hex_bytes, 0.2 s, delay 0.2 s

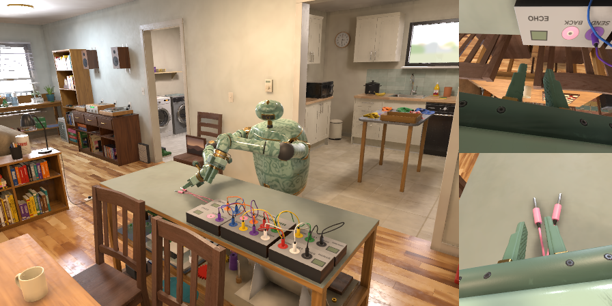R -275 703 1722, -72 59 36, 45 1 89, 27. L -120 551 1424, -44 84 -31, 55 -1 -83, 27. Base. Camera 758, -1 28 96, 100 3 0

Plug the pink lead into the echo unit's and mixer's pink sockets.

80F80B8EF8158017E7C04800800800800800800C15800800800
